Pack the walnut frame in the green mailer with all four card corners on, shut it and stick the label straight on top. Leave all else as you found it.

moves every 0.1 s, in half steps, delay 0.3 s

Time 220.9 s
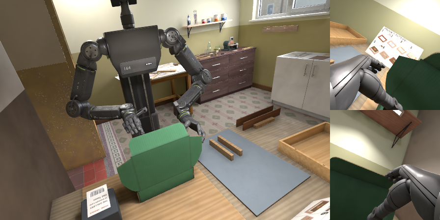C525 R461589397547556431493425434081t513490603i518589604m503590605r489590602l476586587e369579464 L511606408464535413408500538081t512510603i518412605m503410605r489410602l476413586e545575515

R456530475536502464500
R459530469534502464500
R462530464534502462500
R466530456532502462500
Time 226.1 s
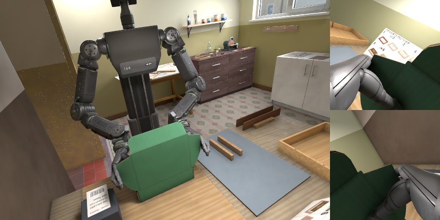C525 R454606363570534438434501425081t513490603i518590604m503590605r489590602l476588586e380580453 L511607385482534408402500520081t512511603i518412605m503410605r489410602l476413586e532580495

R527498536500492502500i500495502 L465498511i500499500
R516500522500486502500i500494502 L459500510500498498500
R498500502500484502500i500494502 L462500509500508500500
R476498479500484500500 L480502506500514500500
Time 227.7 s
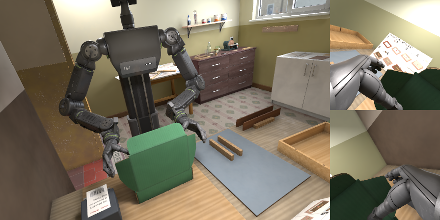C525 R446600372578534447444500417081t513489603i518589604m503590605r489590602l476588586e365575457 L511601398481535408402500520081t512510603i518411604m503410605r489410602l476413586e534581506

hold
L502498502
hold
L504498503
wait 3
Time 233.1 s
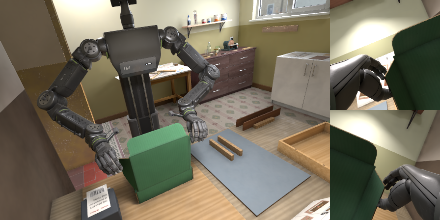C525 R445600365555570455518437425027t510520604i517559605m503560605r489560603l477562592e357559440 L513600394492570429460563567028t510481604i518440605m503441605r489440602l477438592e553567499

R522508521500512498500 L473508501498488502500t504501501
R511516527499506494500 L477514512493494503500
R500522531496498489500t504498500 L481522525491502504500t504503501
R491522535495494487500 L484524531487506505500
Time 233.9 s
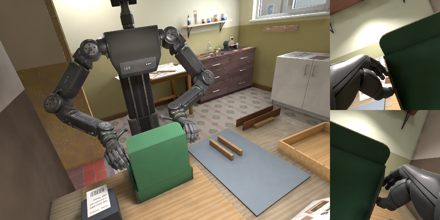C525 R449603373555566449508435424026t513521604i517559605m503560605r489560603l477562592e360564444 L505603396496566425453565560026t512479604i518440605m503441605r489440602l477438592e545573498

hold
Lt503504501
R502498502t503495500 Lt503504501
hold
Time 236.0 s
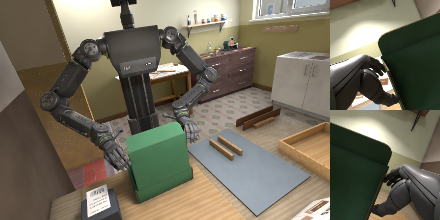C525 R450603373560570461526437427054t513505604i517572605m503571605r489572603l478571593e357561442 L505603396486570430465563570055t513495605i517427605m503429605r489428602l477426592e550570498

R513496507506464520500t501512500i502494500m500497500 L489496496518536489500t501488499i501507500r500498500l500497500
R513498507505470517500t501512500i502494500r500494500l499498499 L487498495516532491500t501493500i502504500r500503500l500503500
R513500509503474515500t501508500m500497500l499496499 L484500497512526492500t502500500i503501500
Rt502503500i502501501m500501500r500501499l500501499 L491500496509516494500t502500500i502498500m500498499r500498500l500502500
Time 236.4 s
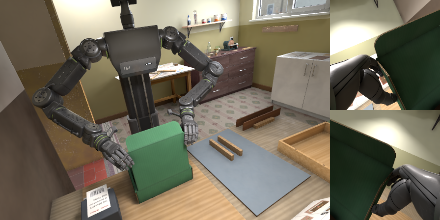C525 R451603373558578476547444432052t512506604i515570605m503571605r489572603l478571593e356554436 L504603395477578442485556581047t511490605i515431605m503431605r489431602l476428592e557562495

R505500503501490506500i501498500m500497500r500494499l500496499 Lt502497500i501503500m500504500r500504500l500501500
R504500503499496504500t502502500i501498500m500498500l500495500 Lt502497500i501503500m500504500r500507500l500506500
Rt502501500i501498500 Lt502498500
Lm500501500
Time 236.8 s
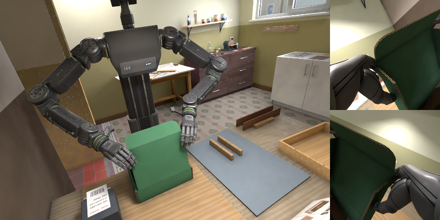C525 R452603374555582485559449438045t511511605i517568605m503569605r489569602l477570592e356549431 L502603395472582451498551586046t510490604i517432605m503431605r489431602l477431592e561556491

Rt502501500i500501500
Lt503498500
R503500505t502503500i500499500 L500502502498500500500t503496500
R502502513499498496500t502508500i500497500m500498500 L496504509496502501500t503492500i500503500m500501500
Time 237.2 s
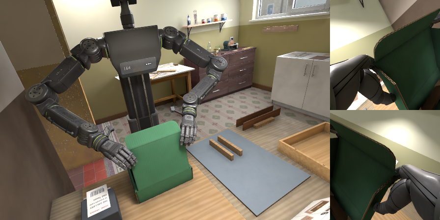C525 R452603374554583486561450439044t511510604i518566605m503567605r489562602l477564592e356548430 L502603395473583452499550587043t510491604i518435605m503435605r489440602l477438592e561555491

R496508520495498493500t503512499i500494500m500497500 L492510519492502500500t503487499i500505499m500502499
R492514529492496490500t503512499 L488516530487504502500t503487499i500505500
R487522536486496487500t503514498i500494499m500496499r500497500l500497500 L485522536482504500500t503486499i500506500m500504500r500502500l500502500
R482530541481494484500t503511499m500496500r500496500l500496500 L484530542474506499500t503491499i500504500r500503500l500503500
R475538546475494481500t503507500i500497500r500496500l500495500 L482536547468508496500t503496500i500502500m500502501
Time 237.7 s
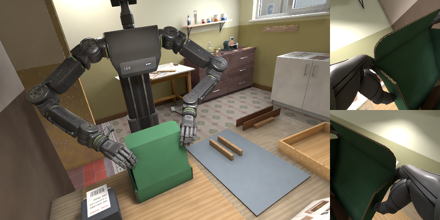C525 R452603375555582486561449440041t510511604i518564605m503565605r489562602l477564592e356550432 L501603396472582451500551586040t510488604i518437605m503436605r489440602l477438592e561556492

R469546551471492480500t503504500i500499500m500499500 L481544553465510493500t502499500i499500500
R469550553469488482500t503501500i500499500 L481548555467514489500t502501500i500499500m500499500
R472552549472484488500t502499500i500499500m500501500 L481552553474518489500t502499500i500503500m500502500r500503500l500503500
R475550544476480495500i500499500 L482552547482522486500
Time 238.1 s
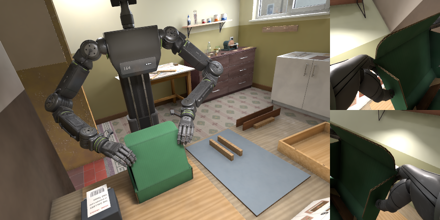C525 R450606381562576482559439447031t510517604i518560605m503561605r489558602l477560592e359567450 L499606401470576442503561579031t511482604i518439605m503439605r489442602l476440592e557564501

R478548536483478503500t502501500i500498500m500499500r500498500l500499500 L484548540491526486500t502500500i500503500
R482544529488476510500t503501500 L487544532499528484500i500502500
R487536524493474517500m500499500 L491536525507526483500
R492528519494476521500e478482465 L492528519512524482500m500499500
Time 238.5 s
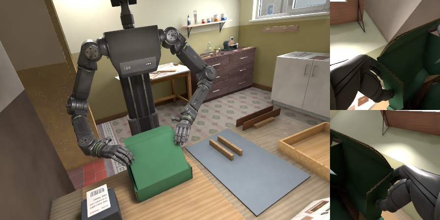C525 R446613388570568476558427463032t510517604i518561605m503561605r489557602l477558592e368579467 L496614409469568433514573567030t510482604i517439605m503440605r489445602l476443592e552570510

R495520515496480520500t502501500l500499500e478482467 L493520513511520484500
R496514509497484516500e485486475 L494514509509516487500
L497508505506510491500t500502501i500498500m500496500r500493500l501492500
Lt500503501i501495500m500495500l501491500
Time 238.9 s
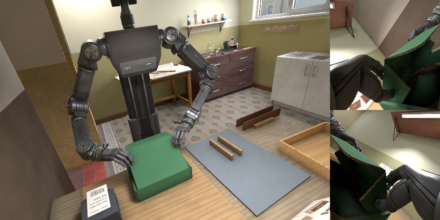C525 R444620392567571482567430476031t512517604i518561605m503560605r489555602l477557592e368578465 L495620414466572439530570565030t512483604i517439606m503441605r489445602l476443592e555567507

Rt500498500i500503500m500504500r500508501l501508500 Li501495500r500493500l501492500
Rt500497500i500505500m500505500l501509500 Li501496500r500494500l500496499
Ri500505500r500508500l500508500 Li500499500r500496500
Rr500504500l500504499 L500498502i500501500
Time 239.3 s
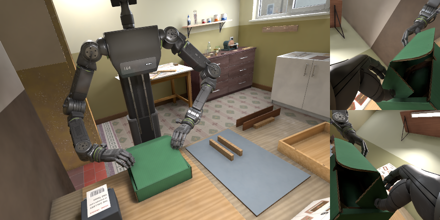C525 R443622393564576485573435482031t513517604i518561605m503560605r489555602l477556592e366577462 L494622415466576444538565566035t512484605i517437605m503437605r489441602l477437592e556566505

Ri500501500
Ri500499500r500501500 L505494503t501505500i500497500m500495500r500495500l500497500
Rl500501500 L514486503t500511500i500490500m500490500r500489500l500493501
L526472501502500500500t500516500i499483499m500485500r500485500l500486498
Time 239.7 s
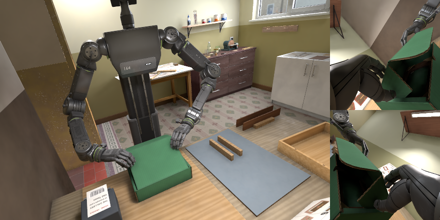C525 R443622393564576485574435482038t512515604i518566605m503565605r489564602l477566592e366576462 L494622415466576445539565566039t512486605i518434605m503435605r489435602l477434591e556566505

L539458498506500501500t500518499i499485500m500483500r500484500l500485495
Ri500499500 L542458486516500501500t500515498i500488499m500484500r500487500
L531474469529500500500l500493497
Ri500498500 L511486457539500500500i500496499r500495499l499495497
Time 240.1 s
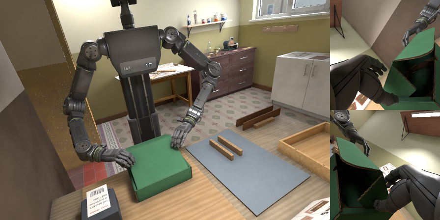C525 R443622393564576485574435482038t512514604i518565605m503565605r489565602l477567592e366577462 L497620415466577445539564566064t512498605i518421605m503423606r489422603l477422591e558564506

R500500502 L501494453545498499500l499495497
L500498459549494500500
L502500462549490498500r500499500l501500500
L497498463548486495500l501501501
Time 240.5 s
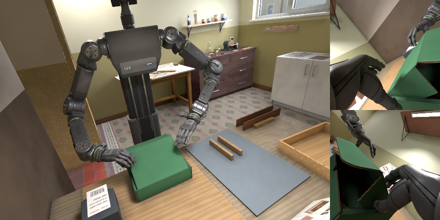C525 R443622393564576485574435482038t512514604i517565605m503565605r489565602l477567592e366577462 L501616410466584458539553575081t512510603i518411604m503410606r489411602l477414587e560562506

L491498464548484495500
L483496464546482495500l500499500
L478498465546482495500
L472500466546482495500
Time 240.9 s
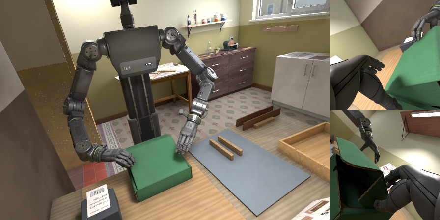C525 R443622393564576485574435482038t512514604i517565605m503565605r489565602l477567592e366577462 L500616404468593481535530588081t512510603i517411604m503410606r489410602l477413586e550571503

L470502465545482497500
L467506463545482497500
L463510460545484497500
Ri501498500 L460516457545486497500
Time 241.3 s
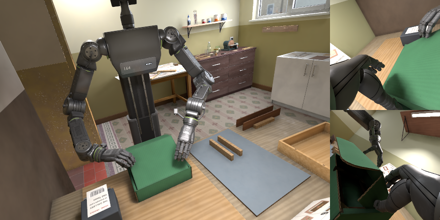C525 R443622393564576485573435482038t512514604i517565605m503565605r489565602l477567592e366577462 L497616399472596503526505596081t512510603i517411604m503410606r489410602l477413586e544572491

L456520455547486497500
L456526455545488497500
L460528455542490496500
Ri500497500 L468532467531494496500
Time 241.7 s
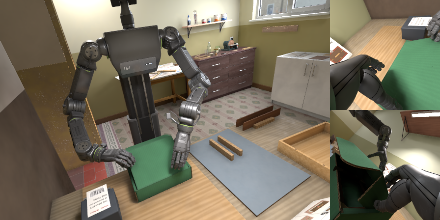C525 R443622393564576485573435482038t512514604i518565605m503565605r489565602l477567592e366577462 L491619393471592525517479596081t512510603i517411604m503410606r489410602l477413586e535570477

L479538484521496496500
R498494500 L488538500
R491484494i499497500 L492532509506500499500e477486483
R479470494500502502500 L496520511502500498500
